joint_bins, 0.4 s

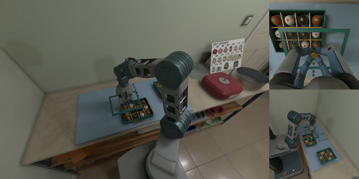R joints 42 -73 11 113 0 55 -14, 480 72 103, 1 1 -100, 70 72 1, 15, tips 0 -17 158, 18 0 158, 0 17 158, -16 0 157. Torso joints 512. Base. Camera 17 140 705, 66 -20 -73, -29 -96 0

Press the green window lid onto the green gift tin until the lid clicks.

154 114 97 168 128 120 115 1 128 128 128 128 128 128 128 128 128 128 128 128 128 128 128 128
